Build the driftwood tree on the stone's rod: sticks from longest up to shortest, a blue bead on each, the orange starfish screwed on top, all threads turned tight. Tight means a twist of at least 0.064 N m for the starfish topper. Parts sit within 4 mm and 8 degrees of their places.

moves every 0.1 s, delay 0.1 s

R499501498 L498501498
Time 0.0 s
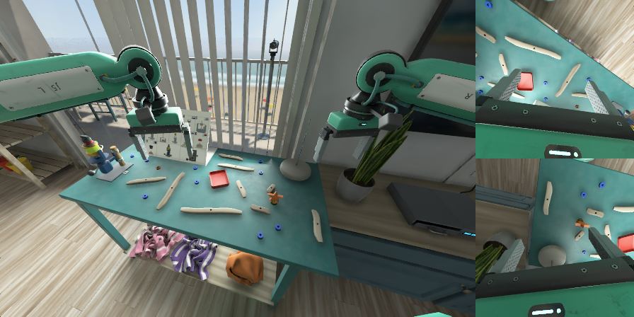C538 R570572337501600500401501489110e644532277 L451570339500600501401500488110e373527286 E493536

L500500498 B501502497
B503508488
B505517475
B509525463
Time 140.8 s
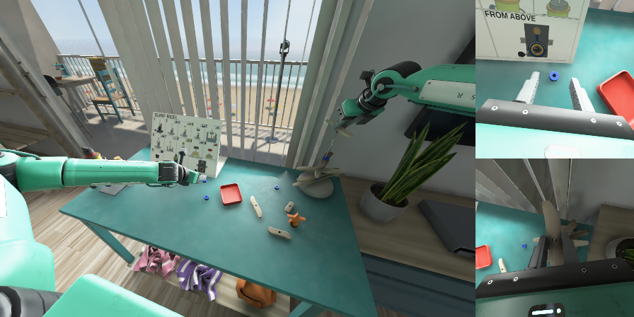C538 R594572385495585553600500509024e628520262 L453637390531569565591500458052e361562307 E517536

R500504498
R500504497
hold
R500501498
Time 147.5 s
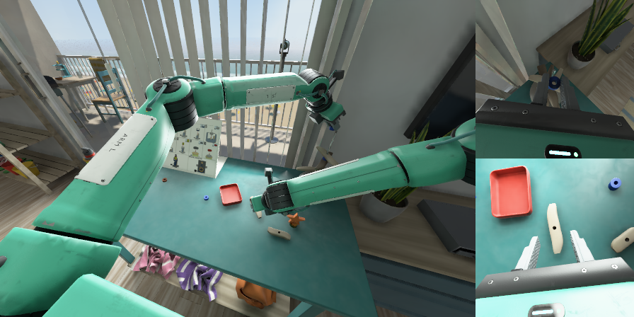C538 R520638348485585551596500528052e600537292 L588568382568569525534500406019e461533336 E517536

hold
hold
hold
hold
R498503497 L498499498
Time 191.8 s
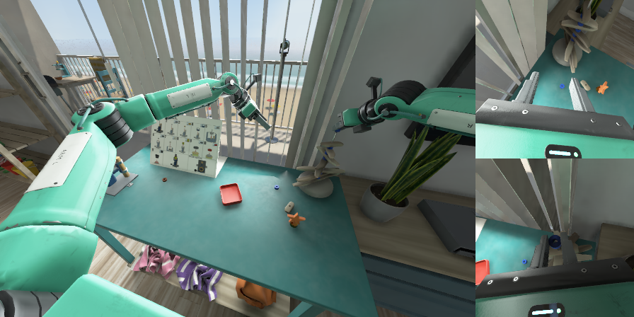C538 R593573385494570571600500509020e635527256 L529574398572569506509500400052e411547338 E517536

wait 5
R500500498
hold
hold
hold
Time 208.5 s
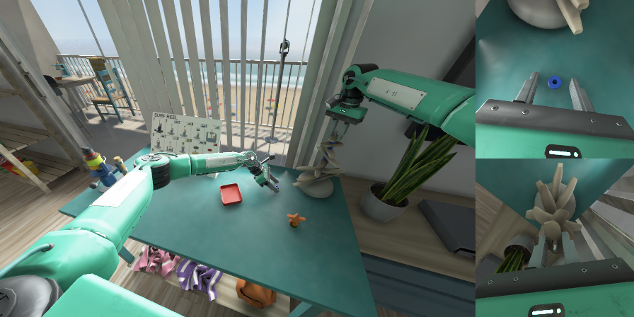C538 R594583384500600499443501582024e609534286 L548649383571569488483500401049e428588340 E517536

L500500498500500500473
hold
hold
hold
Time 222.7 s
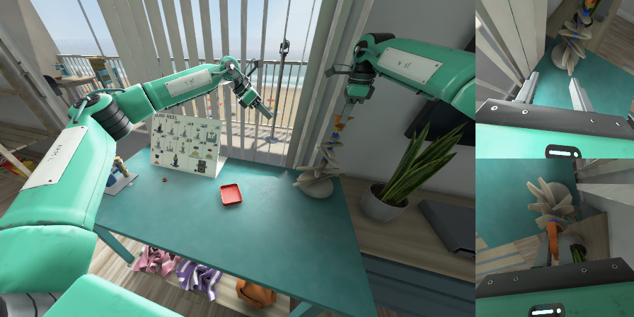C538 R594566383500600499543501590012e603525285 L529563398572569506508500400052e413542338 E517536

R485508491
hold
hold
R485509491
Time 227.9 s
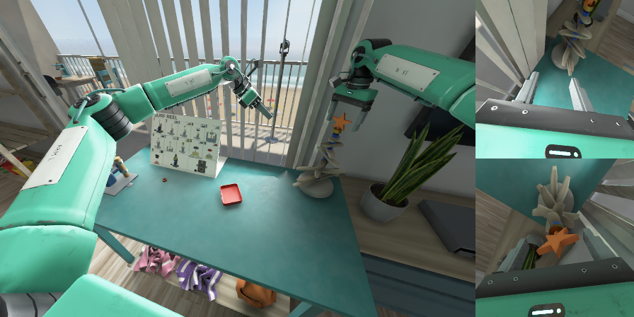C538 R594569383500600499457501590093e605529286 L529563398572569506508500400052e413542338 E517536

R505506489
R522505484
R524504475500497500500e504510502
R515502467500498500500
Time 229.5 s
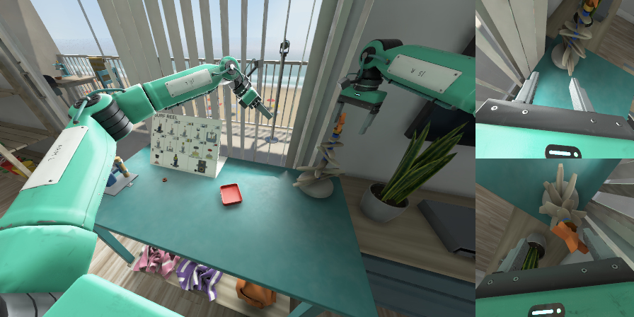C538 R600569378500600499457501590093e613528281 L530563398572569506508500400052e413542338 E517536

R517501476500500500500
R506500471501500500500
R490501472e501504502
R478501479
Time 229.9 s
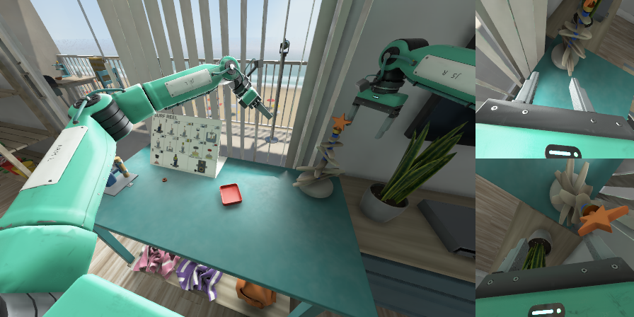C538 R604569368500600501457499590093e622527271 L529563398572570506508500400052e412542338 E517536

R472500492
R472500503
R478500514
R487500522
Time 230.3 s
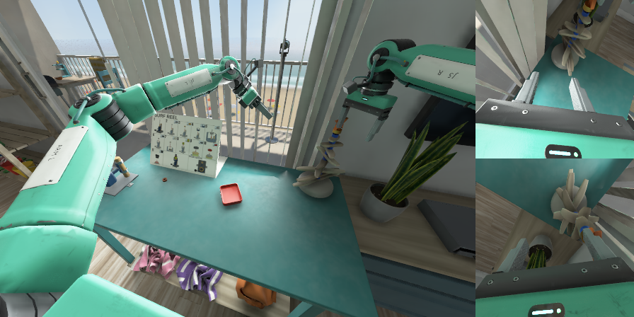C538 R595569368501600500457500590092e621525272 L529563398572569506508500400052e413542338 E517536

R498502522499499500500
R508504518499498500500
R518504508
R523503497500499499500
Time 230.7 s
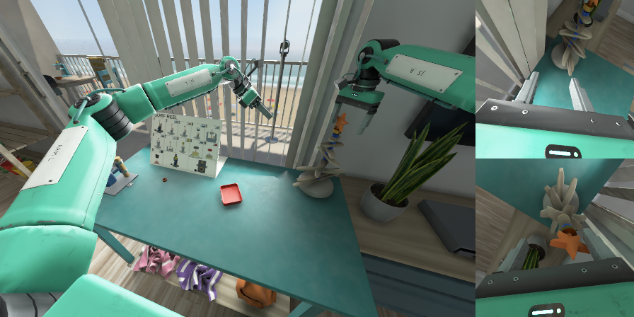C538 R596569378500600499456501590093e612527281 L530563398572569506508500400052e413542338 E517536

R522502484500499499500
R516501476500499500500
R505500471501500500500
R489501472
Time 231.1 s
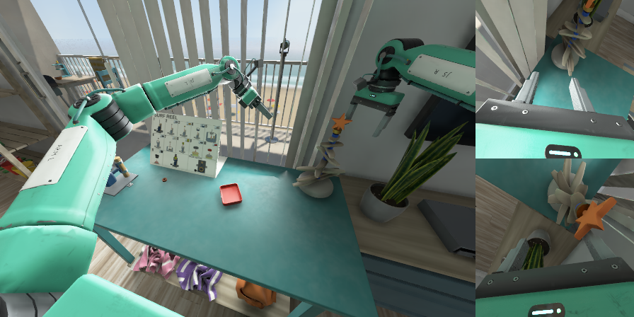C538 R606569371500600500458499591093e621527273 L529563398572569506508500400052e413542338 E517536

R477501481e490504511
R472500492
R473500505
R479500515
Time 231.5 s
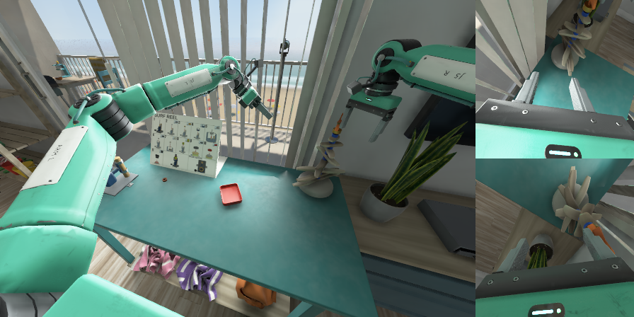C538 R596569368500600501457500590092e621525272 L529563398572569506508500400052e413542338 E517536

R490501522
R498503523499499500500
R509504517499498499500
R518503508500498499500
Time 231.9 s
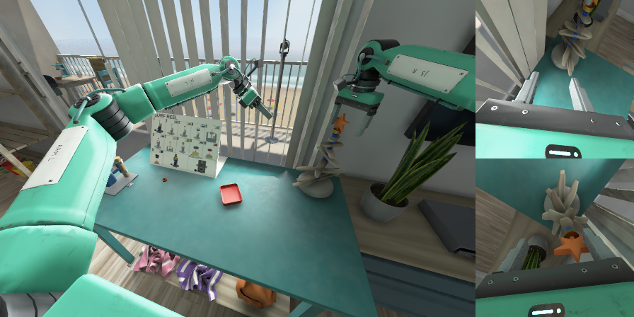C538 R593569377500600499456501590092e613526279 L530563398572569506508500400052e413542338 E517536

R524502495
R522502483500499500500
R514501474500500500500
R503501471500500500500
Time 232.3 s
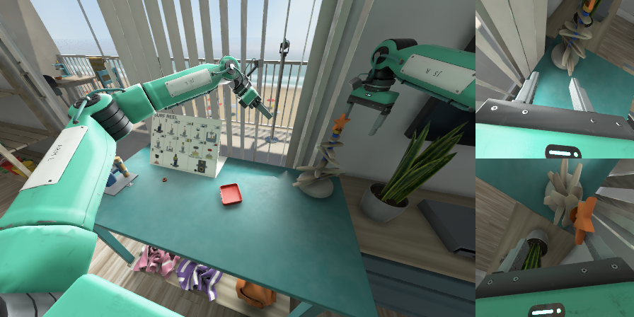C538 R606569373500600500458500591093e618527275 L529563398572569506508500400052e413542338 E517536

R487501474
R476501481
R472500494
R473500505e469506531
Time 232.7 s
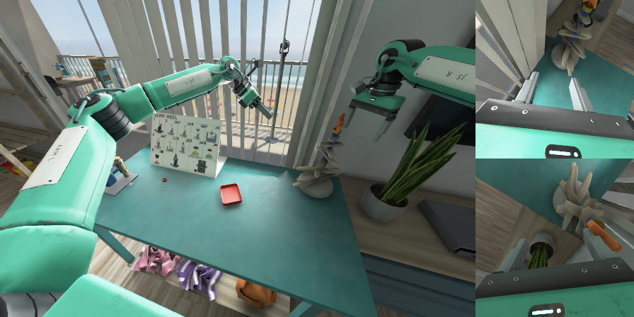C538 R599569366500600500457500590092e623526271 L529563398572569506508500400052e413542338 E517536

R480501516
R490501523
R501503522500499500500
R510504516500498499500
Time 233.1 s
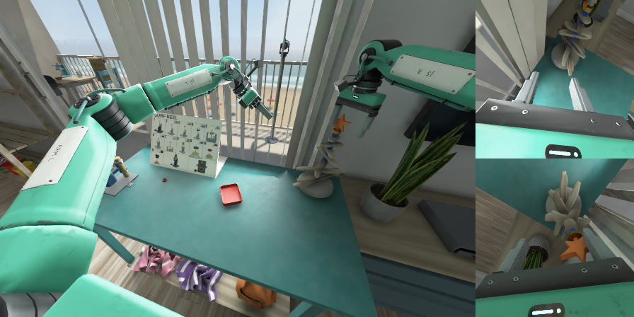C538 R593569375500600499457501590092e615526278 L530563398572569506508500400052e413542338 E517536

R519503504500498499500
R519502495
R498503499
R474505507499497499484
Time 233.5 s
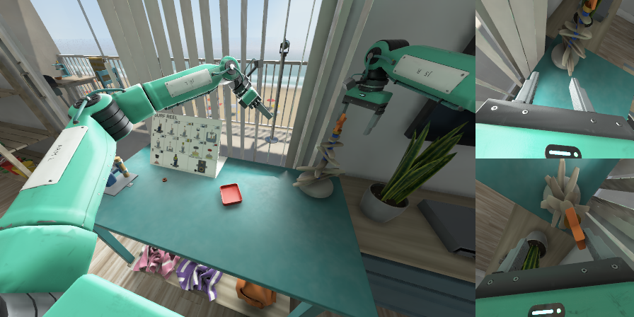C538 R602569378500600500457500590093e613528280 L529563398572569506508500400052e413542338 E517536

R465507509498496499500
R469506504
R479506498499496499500
R486506493
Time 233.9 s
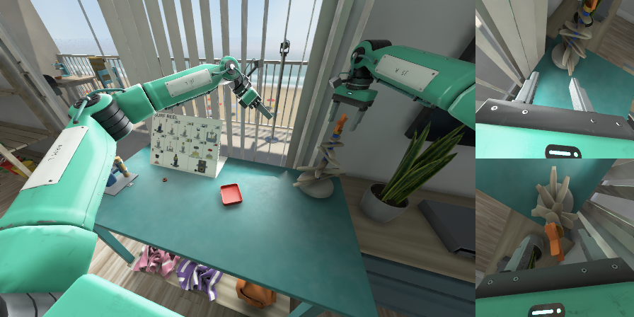C538 R594569383500600499457501590077e605529286 L530563398572569506508500400052e413542337 E517536

hold
hold
hold
hold
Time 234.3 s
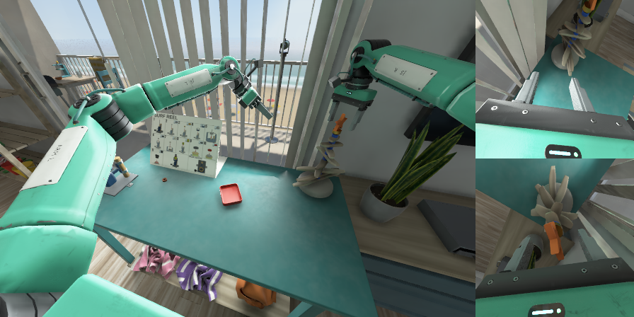C538 R594569384500600500458500591077e604529286 L529563398572569506508500400052e413542338 E517536

hold
hold
R486507492499496499460
R486507492499498499460
R486507492498498499460
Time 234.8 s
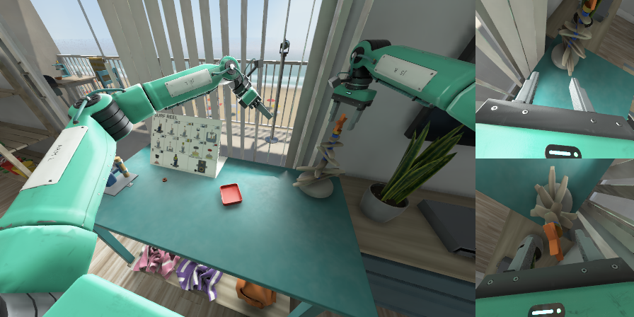C538 R594569384500600500459500591047e605529286 L529563398572569506508500400052e413542338 E517536

R487507491498499499460
R486507491499504498472
R486508491499510498500
R486508492498512499500
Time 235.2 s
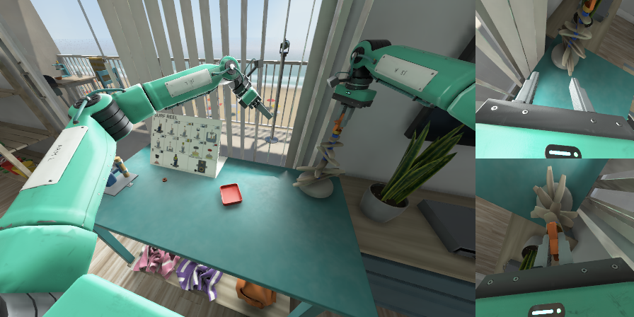C538 R594569384500600500468500595012e605529286 L529563398572569506508500400052e413542338 E517536

R487509492498513499500
R487508491499513499500
R487508491499512499500
R487509492498513499500
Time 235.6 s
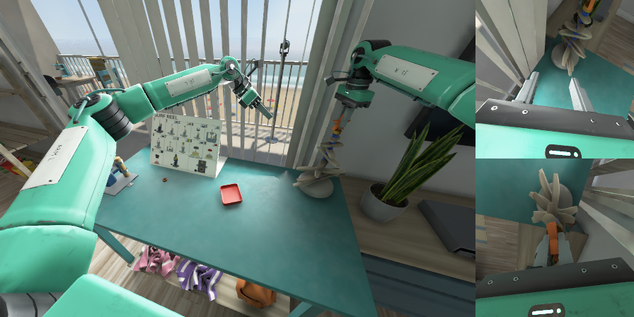C538 R594569384500600500496500600012e605528286 L529563398572569506508500400052e413542338 E517536

R487509492498514499500
R487508491499513499500
R487508491499512499500
R488509492498513499500
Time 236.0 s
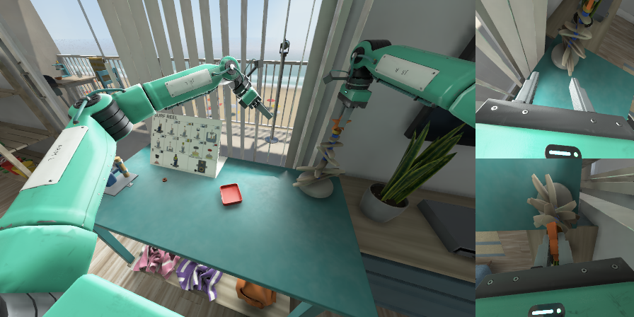C538 R594569383500600500518500598012e605528286 L529563398572569506508500400052e413542338 E517536

R488509492498513499500
R487508491499509499500
R487508491499504499500
R488509492498500499500
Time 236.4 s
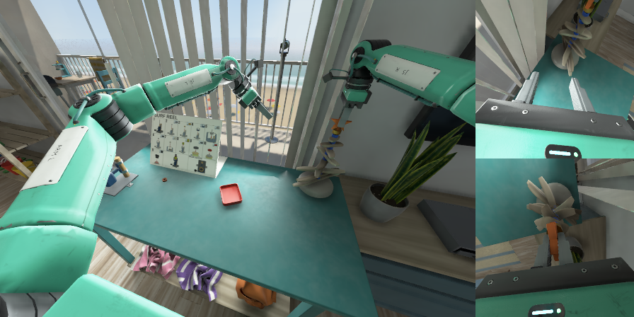C538 R593569383500600500539500592012e605527285 L529563398572569506508500400052e413542338 E517536

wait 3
R487506492499496499500
hold
R488506492
hold
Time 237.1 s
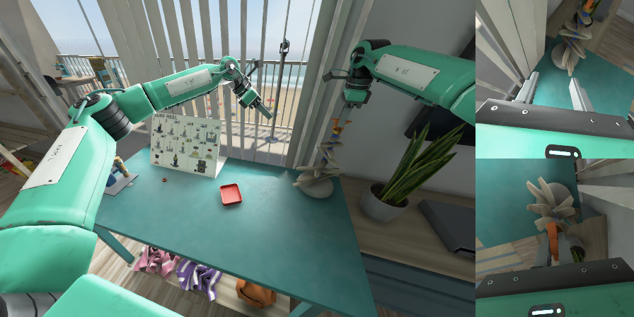C538 R593569383500600500540500592012e605527285 L529563398572569506508500400052e413542338 E517536

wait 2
R487506492
hold
R487506492499496499540
R487507492499496499540
R489507492498497499540
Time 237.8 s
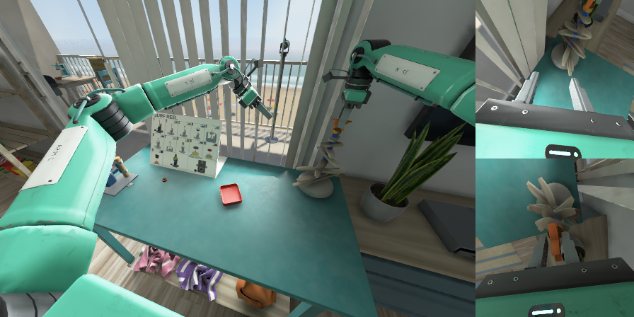C538 R593569383500600500540500592035e605527285 L529563398572569506508500400052e413542338 E517536

R489507493498496499524
hold
hold
hold
R487501491
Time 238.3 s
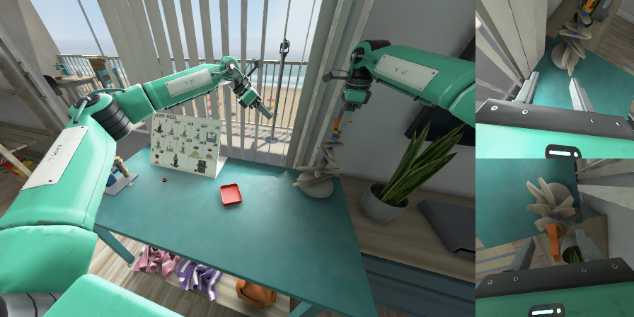C538 R594569383500600500540500592070e605528286 L529563398572569506508500400052e413542338 E517536

R486493491
R484482491498495498500
R483476488
R486479478498496499500
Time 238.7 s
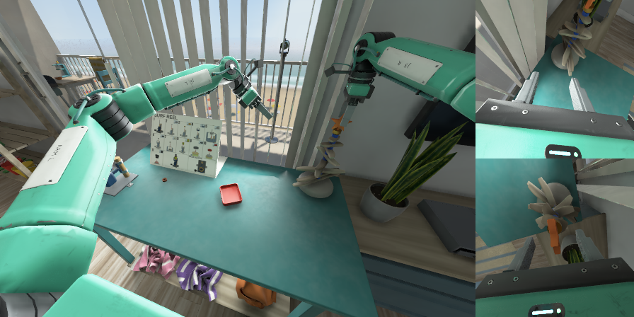C538 R594563383500600500541500591070e602525286 L529563398572569506508500400052e413542338 E517536

R490486468499497499500
R495490461500498500500
R495493454500498500500
R493496450
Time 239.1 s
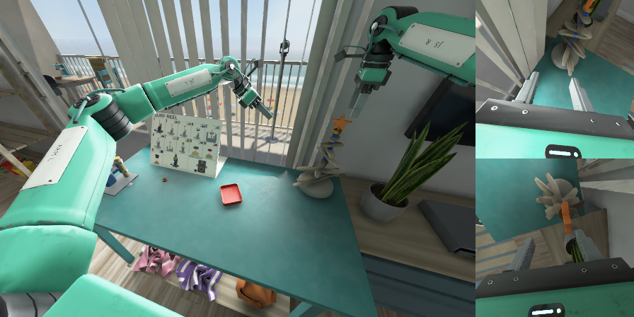C538 R594553371500600501541499591070e614518274 L529563398572569506508500400052e413542338 E517536

R493498453
R496497461
R498498473e502504501
R499500484
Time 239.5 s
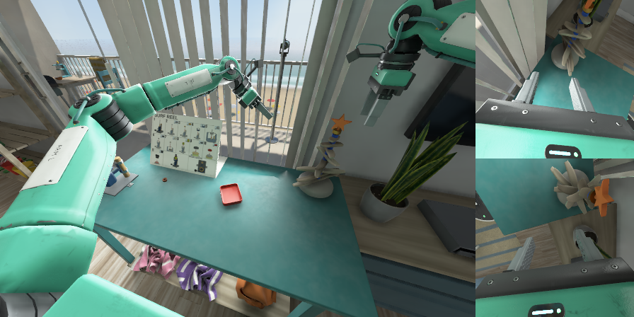C538 R592551355501600501540499592070e624517264 L529563398572569506508500400052e413542338 E517536

R499500493
hold
hold
hold
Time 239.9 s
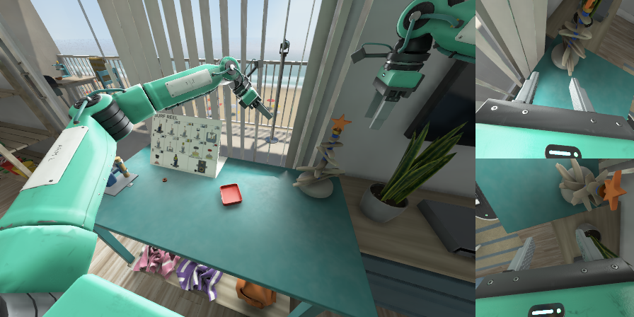C538 R592551351501600500540500592070e625516261 L529563398572569506508500400052e413542338 E517536

hold
hold
hold
hold
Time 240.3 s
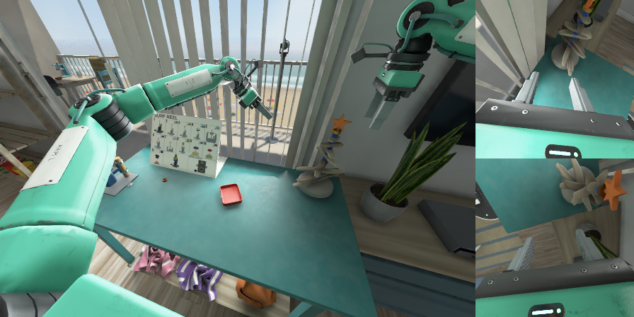C538 R592551351500600500540500592070e625516261 L529563398572569506508500400052e413542338 E517536

hold
hold
hold
hold
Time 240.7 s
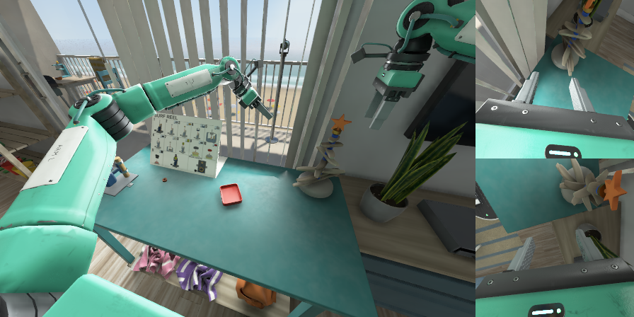C538 R592551351500600500540500592070e625516261 L529563398572569506508500400052e413542338 E517536

done
